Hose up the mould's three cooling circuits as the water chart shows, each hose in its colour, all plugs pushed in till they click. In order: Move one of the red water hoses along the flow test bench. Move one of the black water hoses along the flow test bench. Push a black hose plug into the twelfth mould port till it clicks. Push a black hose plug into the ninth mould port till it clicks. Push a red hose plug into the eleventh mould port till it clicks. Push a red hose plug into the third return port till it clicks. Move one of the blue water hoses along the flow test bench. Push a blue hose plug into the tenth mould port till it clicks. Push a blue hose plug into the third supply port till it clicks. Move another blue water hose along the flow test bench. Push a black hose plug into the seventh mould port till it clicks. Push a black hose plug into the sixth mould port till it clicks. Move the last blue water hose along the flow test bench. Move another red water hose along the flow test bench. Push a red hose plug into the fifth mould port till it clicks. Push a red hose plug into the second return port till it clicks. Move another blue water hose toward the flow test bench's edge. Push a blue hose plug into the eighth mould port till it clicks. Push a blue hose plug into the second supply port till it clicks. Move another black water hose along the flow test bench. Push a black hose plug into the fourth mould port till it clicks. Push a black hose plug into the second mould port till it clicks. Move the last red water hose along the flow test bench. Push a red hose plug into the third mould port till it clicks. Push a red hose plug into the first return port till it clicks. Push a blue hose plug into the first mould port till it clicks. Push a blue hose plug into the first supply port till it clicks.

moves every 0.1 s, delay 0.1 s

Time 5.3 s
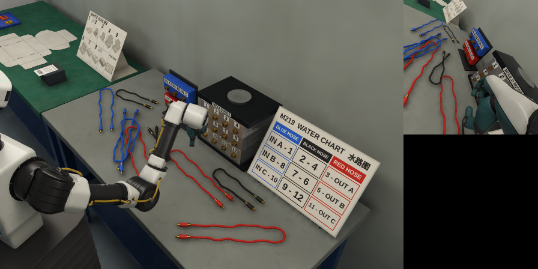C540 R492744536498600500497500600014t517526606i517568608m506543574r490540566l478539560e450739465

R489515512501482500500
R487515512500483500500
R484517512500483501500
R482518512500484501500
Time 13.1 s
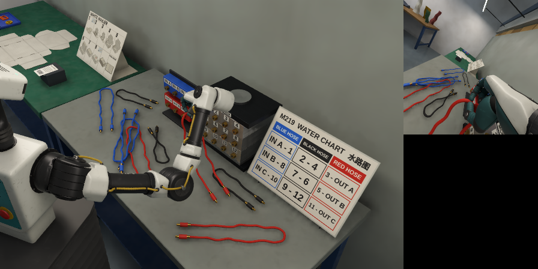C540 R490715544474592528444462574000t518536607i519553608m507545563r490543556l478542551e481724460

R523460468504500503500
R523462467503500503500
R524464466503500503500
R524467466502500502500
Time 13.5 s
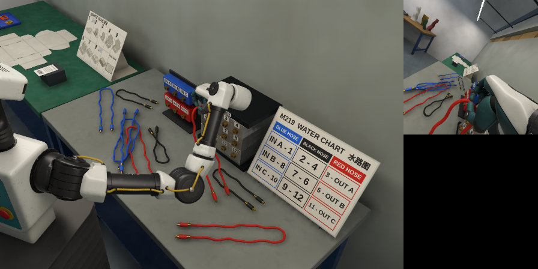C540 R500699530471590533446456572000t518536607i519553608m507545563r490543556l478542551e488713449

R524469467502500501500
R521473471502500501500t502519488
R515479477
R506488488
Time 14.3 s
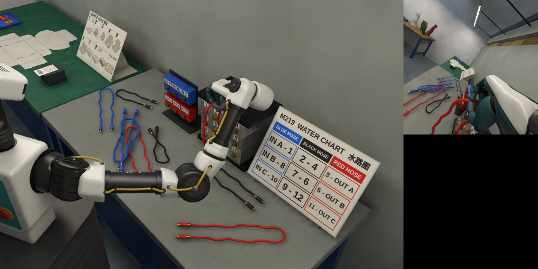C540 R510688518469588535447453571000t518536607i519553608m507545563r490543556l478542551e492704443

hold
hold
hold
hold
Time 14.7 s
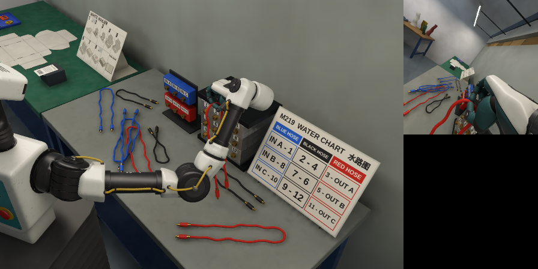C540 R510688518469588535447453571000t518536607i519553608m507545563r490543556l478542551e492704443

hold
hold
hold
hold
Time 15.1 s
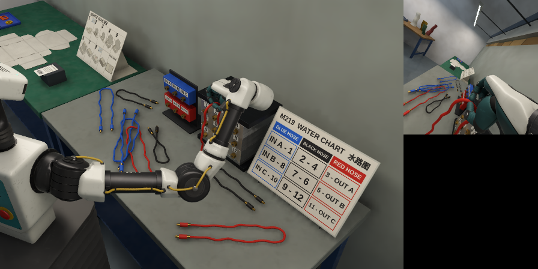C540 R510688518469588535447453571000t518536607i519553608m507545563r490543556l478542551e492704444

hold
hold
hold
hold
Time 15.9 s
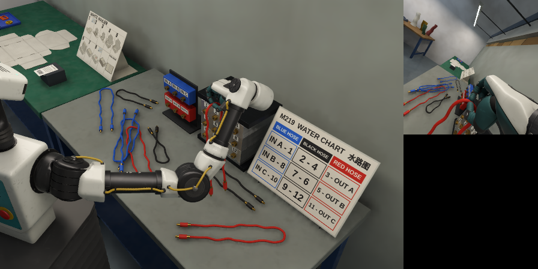C540 R510688518469588535447453571000t518536607i519553608m507545563r490543556l478542551e492704443

hold
hold
hold
hold
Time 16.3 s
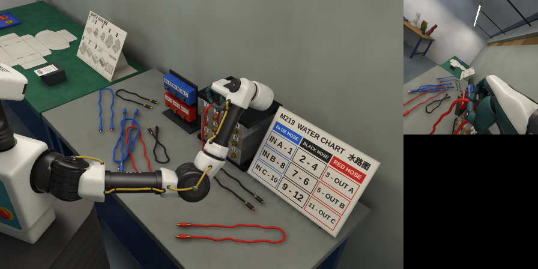C540 R510688518469588535447453571000t518536607i519553608m507545563r490543556l478542551e492704443

hold
hold
hold
hold
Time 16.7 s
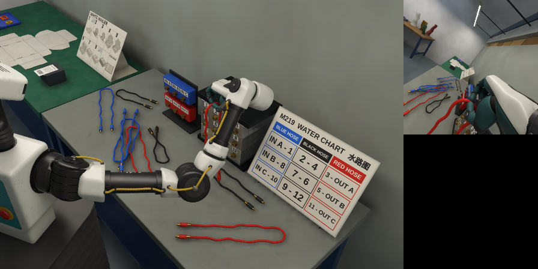C540 R510688518469588535447453571000t518536607i519553608m507545563r490543556l478542551e492704443

hold
hold
hold
hold
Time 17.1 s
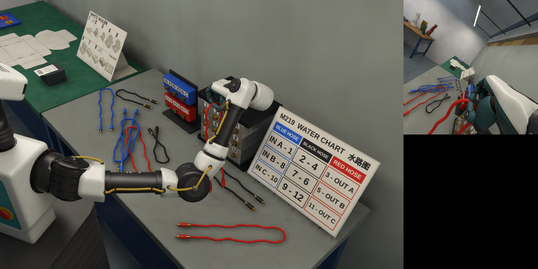C540 R510688518469588535447453571000t518536607i519553608m507545563r490543556l478542551e492704443

hold
hold
hold
hold
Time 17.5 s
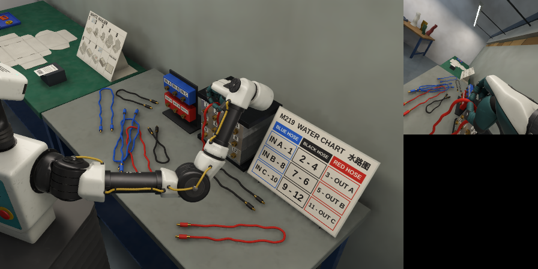C540 R510688518469588535447453571000t518536607i519553609m507545563r490543556l478542551e492704443

hold
hold
hold
hold
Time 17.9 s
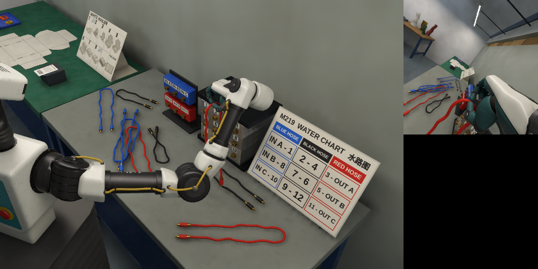C540 R510688518469588535447453571000t518536607i519553608m507545563r490543556l478542551e492704443

hold
hold
hold
hold
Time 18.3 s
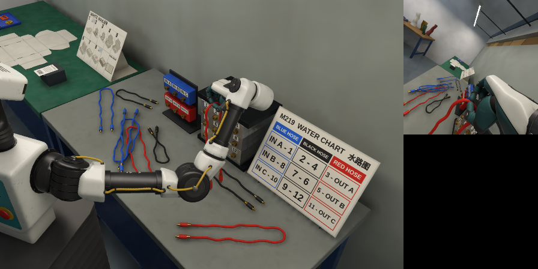C540 R510688518469588535447453571000t518536607i519553608m507545563r490543556l478542551e492704443

hold
hold
hold
hold
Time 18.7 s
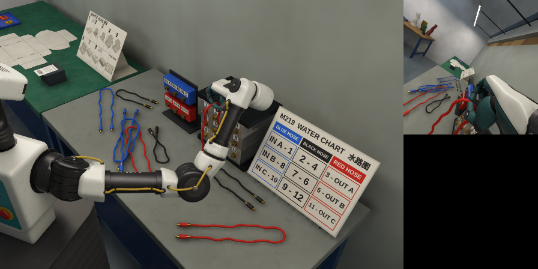C540 R510688518469588535447453571000t518536607i519553608m507545563r490543556l478542551e492704443

hold
hold
hold
hold
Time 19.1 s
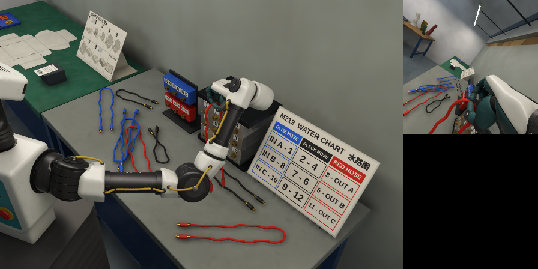C540 R510688518469588535447453571000t518536607i519553609m507545563r490543556l478542551e492704443

hold
hold
hold
hold
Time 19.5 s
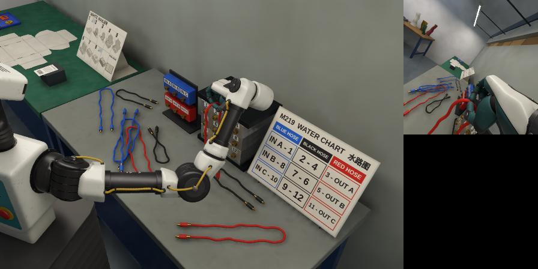C540 R510688518469588535447453571000t518536607i519553609m507545563r490543556l478542551e492704443

hold
hold
hold
hold
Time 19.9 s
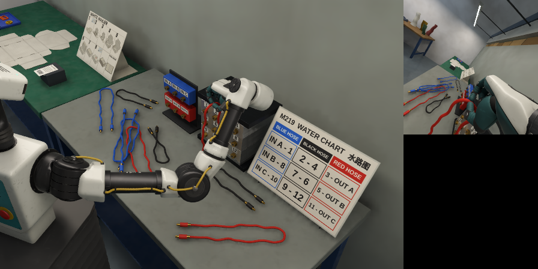C540 R510688518469588535447453571000t518536607i519553609m507545563r490543556l478542551e492704443

hold
hold
hold
hold
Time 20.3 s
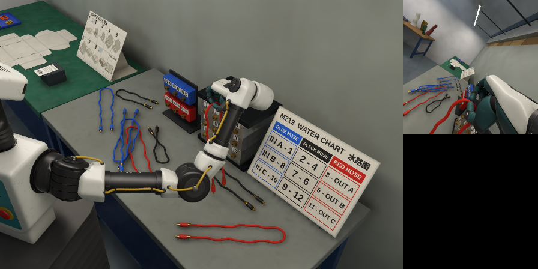C540 R510688518469588535447453571000t518536607i519553609m507545563r490543556l478542551e492704443

hold
hold
hold
hold
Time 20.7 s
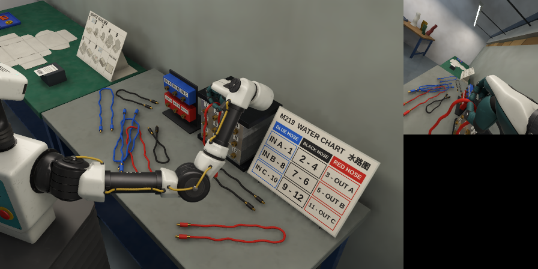C540 R510688518469588535447453571000t518536607i519553609m507545563r490543556l478542551e492704443

hold
hold
hold
hold
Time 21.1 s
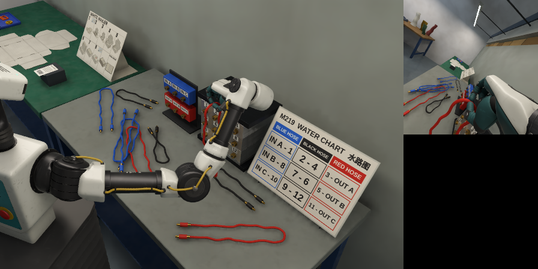C540 R510688518469588535447453571000t518536607i519553609m507545563r490543556l478542551e492704443

hold
hold
hold
hold
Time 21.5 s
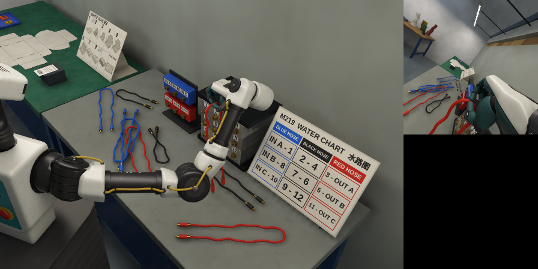C540 R510688518469588535447453571000t518536607i519553609m507545563r490543556l478542551e492704443

hold
hold
hold
hold
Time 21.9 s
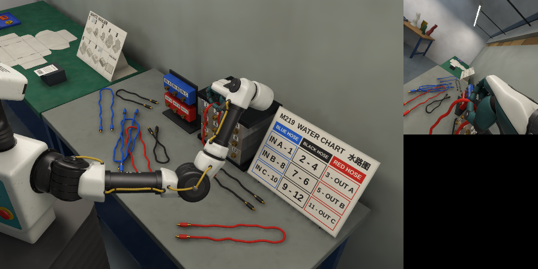C540 R510688518469588535447453571000t518536607i519553609m507545563r490543556l478542551e492704443

hold
hold
hold
hold
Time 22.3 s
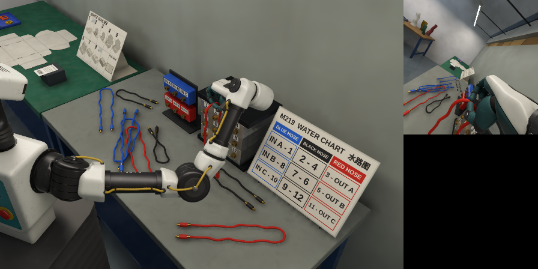C540 R510688518469588535447453571000t518536607i519553609m507545563r490543556l478542551e492704443

hold
hold
hold
hold
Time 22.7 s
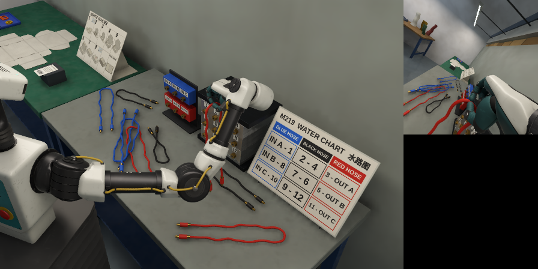C540 R510688518469588535447453571000t518536607i519553609m507545563r490543556l478542551e492704443

B498502500
B492508500
B481517500
B471526501
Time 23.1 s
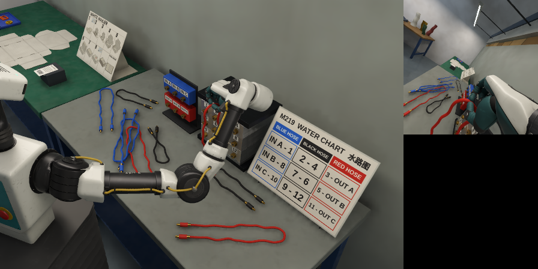C540 R507689517468588535447453571000t518536607i519553609m507545563r490543556l478542551e487704441

B463532501
B458537501
B459536501
B461534501
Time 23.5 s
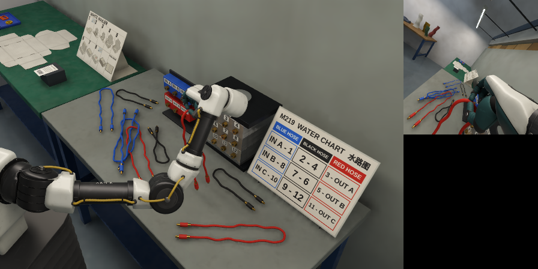C540 R484687505469588535446453570000t518536607i519553609m507545563r490543556l478542551e468704431

B469528500
B479519500
B489509500
hold
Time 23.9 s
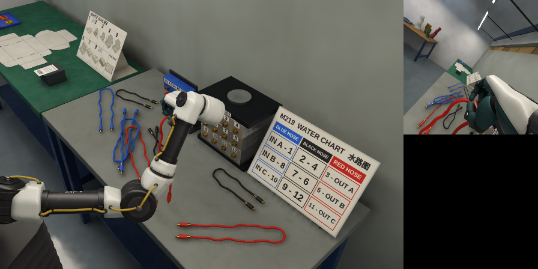C540 R473687499469588535446453570000t518536607i519553609m507545563r490543556l478542551e456703426

hold
hold
hold
hold
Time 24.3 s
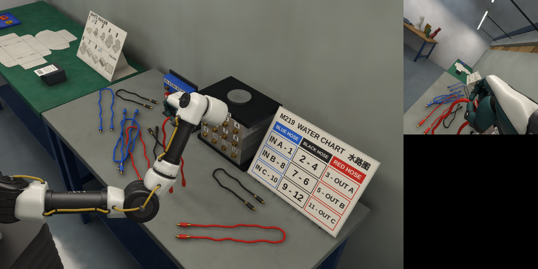C540 R475688500469588535447453570000t518536607i519553609m507545563r490543556l478542551e456704425

hold
hold
hold
hold
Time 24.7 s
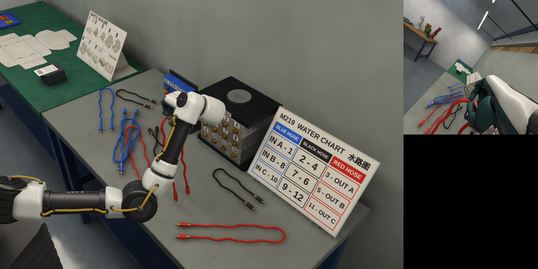C540 R474688500469588535446453570000t518536607i519553609m507545563r490543556l478542551e456704425

hold
hold
R499498503500505500500
R500498508500511500500
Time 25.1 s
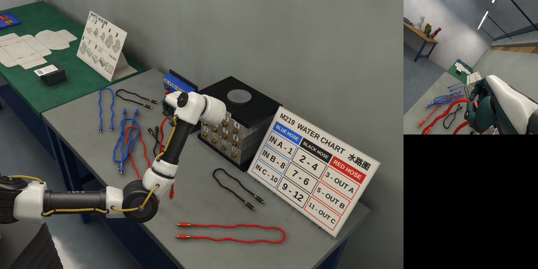C540 R474688500470588536448453572000t518536607i519553609m507545563r490543556l478542551e456704425

R501498510500515501500
R501497510499517501500
R501498509499519501500
R500498509500520501500
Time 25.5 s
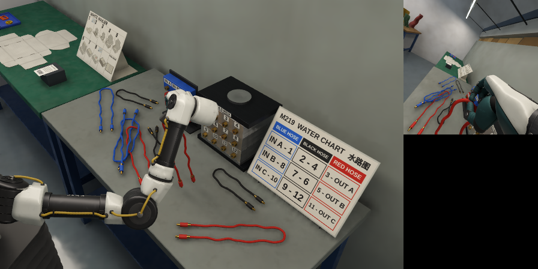C540 R476688505478588541468454582000t518536607i519553609m507545563r490543556l478542551e457706419

R499498509500520501500
R499497508500519501500
R499498508500519501500
R498498507500519501500
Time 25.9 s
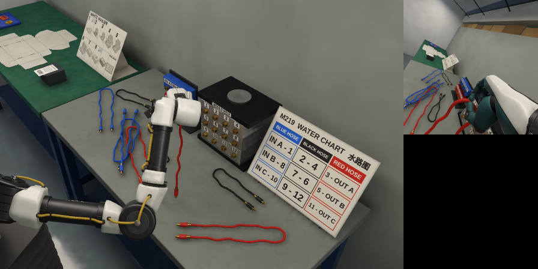C540 R476688509488588545493454588000t517536607i519553609m507545563r490543556l478542551e457706410

R498498507500519501500
R498498508501519501500
R497498508501519501500
R497498507500518501500
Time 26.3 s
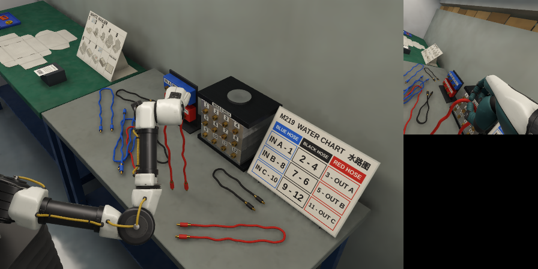C540 R477688512500588548518453586000t517536607i519553609m507545563r490543556l478542551e456709410

R497498507500519501500
R497498507500519500500
R496498507500519500500
R496497506501519501500
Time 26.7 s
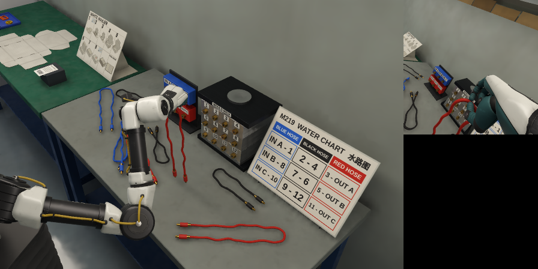C540 R476688515511588547541453578000t517536607i519553609m507545563r490543556l478542551e451721425

R496498506501519501500
R495498505500519500500
R495498504499518500500
R494499504500518501500
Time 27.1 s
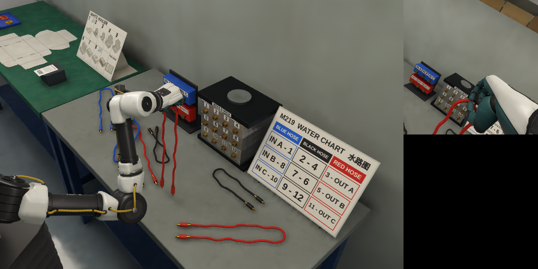C540 R476688517522587544562453563000t517536607i519553609m507545563r490543556l478542551e440729447

R494499504500518501500
R494499503500518500500
R494499503500518500500
R493499503500518500500
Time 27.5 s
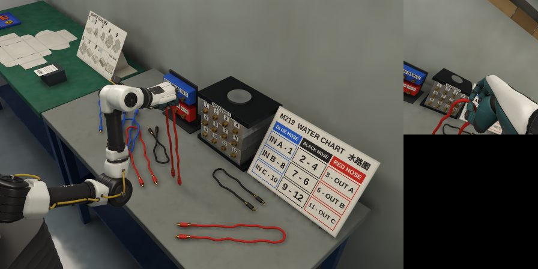C540 R474688518532587538577453544000t517536607i519553609m507545563r490543556l478542551e425731464

R492498503500519500500
R492498503500519500500
R492499503500519500500
R491499503500519500500
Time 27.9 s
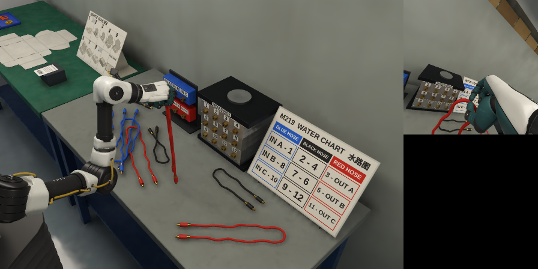C540 R472688519540587529586453521000t517536607i519553609m507545563r490543556l478542551e412730475

R491499502500519500500
R490498502501519500500
R490499501501520500500
R490499501501520500500
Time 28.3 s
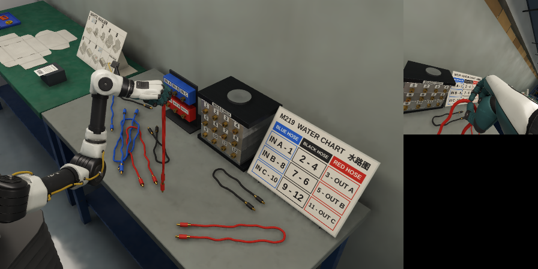C540 R469688520547587518588453495000t517536607i519553609m507545563r490543556l478542551e403727481

R490499501501519500500
R489498501501518500500
R488499500501519499500
R487499500501519499500
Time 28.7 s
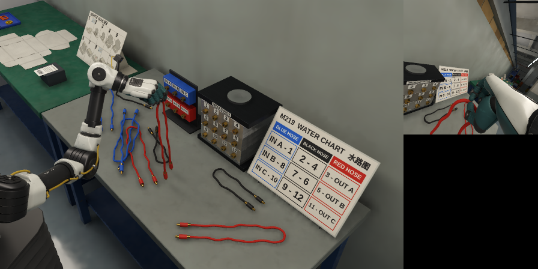C540 R465689520551586506583453470000t517536607i519553609m507545563r490543556l478542551e398724485

R487499499501516500500
R487499499501514500500
R488499498501511499500
R488499498500507500500
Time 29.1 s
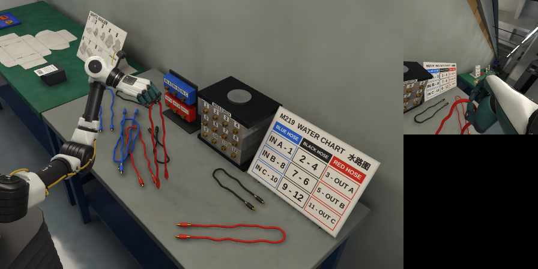C540 R460689519552586496575453453000t517536607i519553609m507545563r490543556l478542551e395721487

R490499498500503500500
R494498499500501500500
R497498499
hold
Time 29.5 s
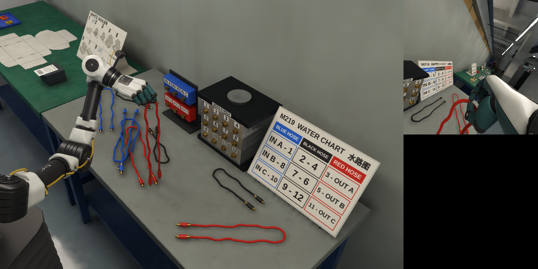C540 R458689519551586495573453451000t517536607i519553609m507545563r490543556l478542551e394720488

hold
R506512492501500501500
R515526485501500502500
R523535479501500502500
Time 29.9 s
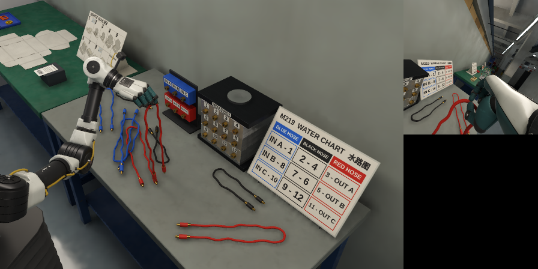C540 R461695516550586495574454450000t517536607i519553608m507545563r490543556l478542551e396725485

R528535476502500502500t503519488
R532534474502500503500
R534529473
R537526471501501502500
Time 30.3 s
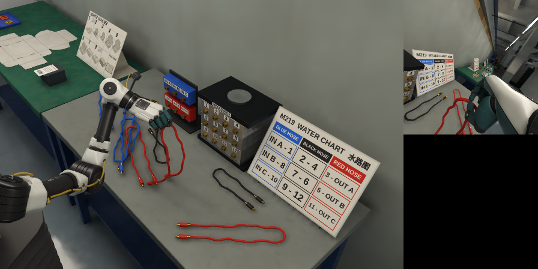C540 R475709506547588498576458450000t517536607i519553608m507545563r490543556l478542551e406736474

R539523471502501503500
R540519471502500503500
R540519472502500503500
R539521472503500503500
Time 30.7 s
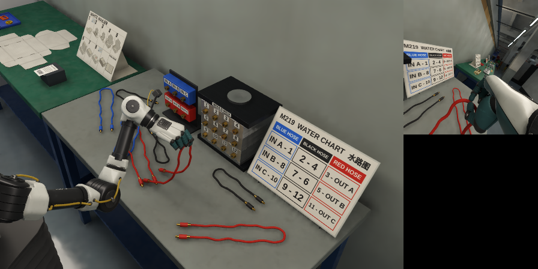C540 R492720494543590500577463448000t517536607i519553608m507545563r490543556l478542551e421741459

R539523472503500504500
R538525473503500504500
R537527474503500504500
R536530474503500505500
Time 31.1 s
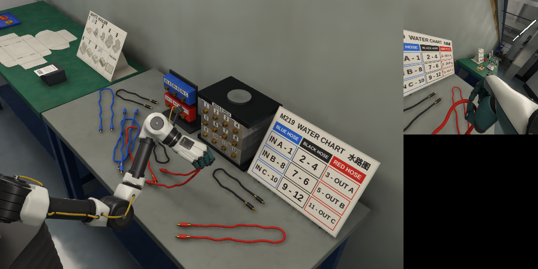C540 R509731483537593504579470447000t517536607i519553608m507545563r490543556l478542551e433741441

R535532475503500505500
R534534476504500505500
R532535477504500505500
R532536477504500505500
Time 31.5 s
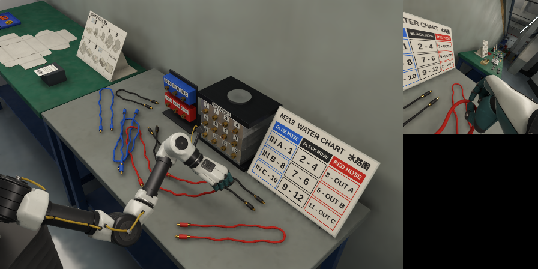C540 R523747473530595509581480445000t517536607i519553608m507545563r490543556l478542551e440739426

R532536477504500505500i504482487
R531537478504500506500
R529539479504500506500t503520487
R525542482505500506500
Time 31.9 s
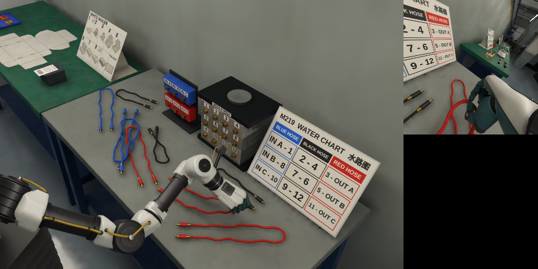C540 R537764464521597514582490444000t517536607i519553609m507545563r490543556l478542551e444736420

R520542485505500505500
R514538489503500504500
R509533493502500503500
R504525497
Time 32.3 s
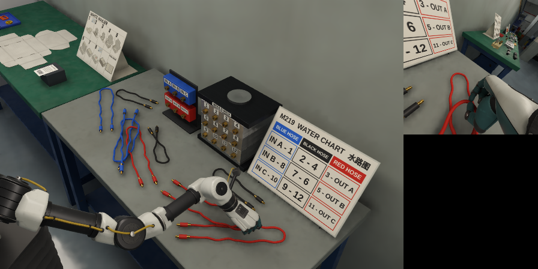C540 R544780459514597519583499444000t517536607i519553609m507545563r490543556l478542551e444735424

R500519499501499501500
R499509499
R498502499
hold
